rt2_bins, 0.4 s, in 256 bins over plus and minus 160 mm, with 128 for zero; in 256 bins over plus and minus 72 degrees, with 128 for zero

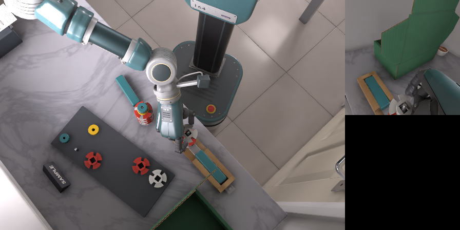R 433 87 115, -8 44 -90, 99 15 -2, 29, tips 16 17 107, 16 78 108, 6 45 63, -10 42 56, -22 42 51. Camera 609 119 981, -23 -11 -97, -40 92 -1

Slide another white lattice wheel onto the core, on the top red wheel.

0 128 129 123 128 128 128 217 128 128 128 128 128 128 128 128 128 128 128 128 128 128 128
